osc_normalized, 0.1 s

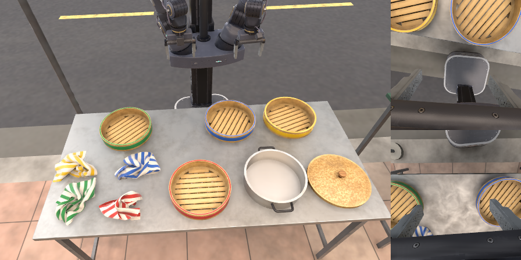R 409 -175 1094, 0 0 -100, 0 100 0, 110. L 421 147 1070, 0 0 -100, 0 -100 0, 110. Base. Camera 1487 -231 1796, -65 7 -76, 13 99 -2

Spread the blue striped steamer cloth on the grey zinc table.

[-0.006, 0.010, 0.004, 0.000, 0.000, 0.000, -1.00, -0.006, 0.010, 0.001, 0.000, 0.000, 0.000, -1.00, 0.035, -0.036, -0.003]
